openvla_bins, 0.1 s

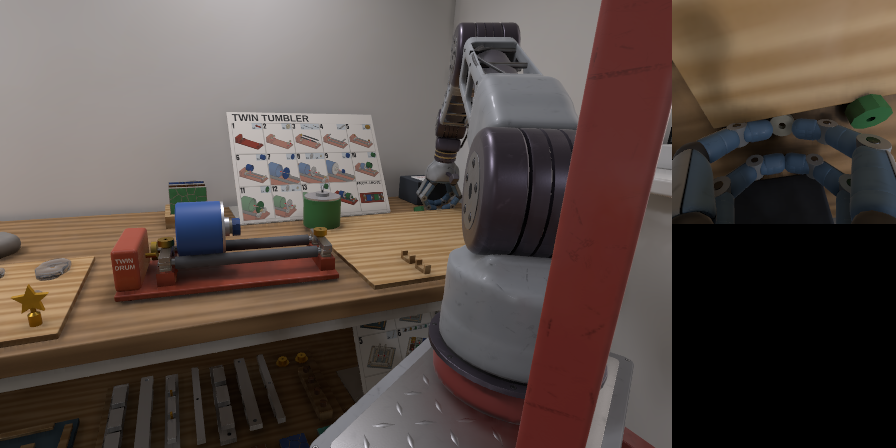R 297 -45 1195, -6 90 44, -98 3 -18, 16, tips 18 -17 131, 18 15 130, -18 7 130, -18 -6 130. Base. Camera 290, 3 -96 -28

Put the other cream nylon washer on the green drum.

128 125 127 128 128 128 3 128 128 128 128 128 128 128 128 128 128 128 128 128 128 128
